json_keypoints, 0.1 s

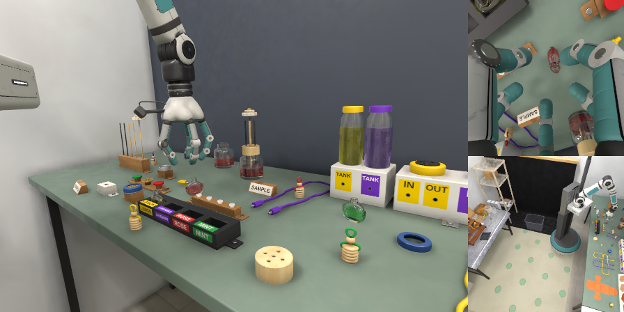R 433 296 110, -1 0 -100, 84 55 0, 59, tips 0 -38 146, 36 -12 146, 22 30 146, -22 30 146, -35 -11 146. Base. Camera 349 -372 249, 30 93 -21, 95 -31 -5
{"arm": {"points": [433.6, 295.3, 229.9, 399.9, 274.0, 110.1, 466.1, 317.1, 109.8], "thumb": [0.0, -37.6, 146.4], "index": [35.8, -11.8, 146.4], "middle": [21.9, 30.4, 146.3], "ring": [-22.1, 30.4, 146.1], "little": [-35.3, -11.5, 146.3]}, "base": [0.0, 0.0, 0.000]}

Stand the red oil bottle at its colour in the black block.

{"arm": {"points": [450.3, 309.5, 234.1, 418.1, 287.0, 114.0, 482.4, 333.8, 114.3], "thumb": [0.0, -37.8, 146.4], "index": [36.2, -12.0, 146.7], "middle": [22.0, 30.8, 146.2], "ring": [-22.2, 30.8, 146.0], "little": [-35.6, -11.7, 146.2]}, "base": [0.1, 0.0, 0.000]}
